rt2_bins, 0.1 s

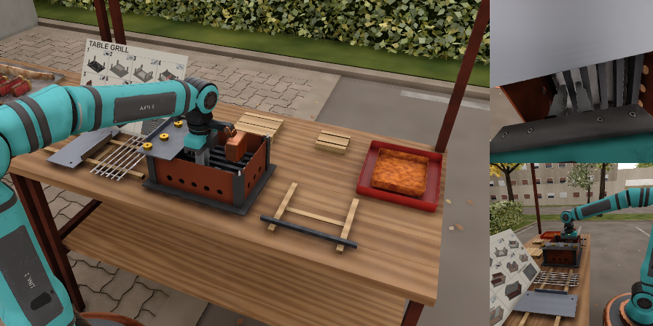R 573 5 77, 0 0 -100, 96 27 0, 17. Base. Camera -106 -711 796, 62 52 -59, 64 -77 0

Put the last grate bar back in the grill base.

0 128 126 141 128 128 128 214 128 128 128
